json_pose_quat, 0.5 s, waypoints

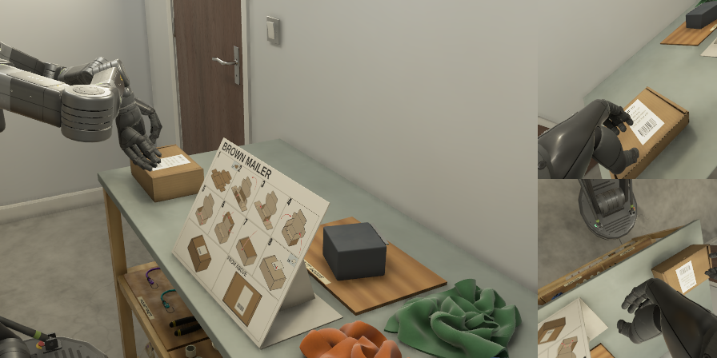R 374 -271 1010, 44 -64 -63, -11 65 -75, 19, tips 15 30 124, 21 64 126, 4 64 125, -12 64 122, -27 66 109. L 438 28 965, -2 -12 -99, -97 23 -1, 38, tips 13 -19 123, 24 -73 127, 4 -70 126, -12 -69 121, -28 -74 110. Base. Camera -1 -1683 1571, 41 83 -39, 90 -45 -1
{"right": {"position": [0.374, -0.271, 1.010], "rotation": [0.185, -0.145, 0.890, -0.391], "gripper": 0.019, "thumb": [0.015, 0.030, 0.124], "index": [0.021, 0.064, 0.126], "middle": [0.004, 0.064, 0.125], "ring": [-0.012, 0.064, 0.122], "little": [-0.027, 0.066, 0.109]}, "left": {"position": [0.438, 0.028, 0.965], "rotation": [0.046, 0.618, -0.784, 0.042], "gripper": 0.038, "thumb": [0.013, -0.019, 0.123], "index": [0.024, -0.073, 0.127], "middle": [0.004, -0.070, 0.126], "ring": [-0.012, -0.069, 0.121], "little": [-0.028, -0.074, 0.110]}, "base": [0.000, 0.000, 0.000]}

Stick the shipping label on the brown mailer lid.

{"right": {"position": [0.374, -0.270, 1.010], "gripper": 0.020, "little": [-0.028, 0.066, 0.109]}, "left": {"position": [0.430, 0.137, 1.002], "rotation": [0.070, 0.585, -0.808, 0.017], "gripper": 0.041, "thumb": [0.015, -0.019, 0.124], "index": [0.022, -0.075, 0.126], "middle": [0.004, -0.074, 0.125], "ring": [-0.013, -0.075, 0.121], "little": [-0.027, -0.077, 0.109]}}
